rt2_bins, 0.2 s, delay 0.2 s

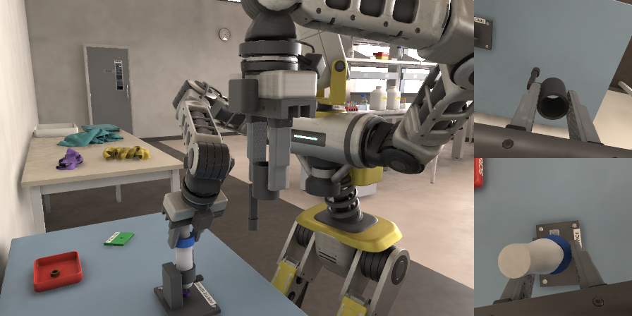R 445 -22 908, -2 -50 -87, -100 4 0, 42. L 484 261 1105, 0 0 -100, 15 99 0, 32. Base. Camera 755 553 1208, -60 -77 -20, -79 61 0

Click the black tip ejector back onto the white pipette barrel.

0 128 127 129 128 129 183 119 128 128 128 128 128 128 212 128 128 128
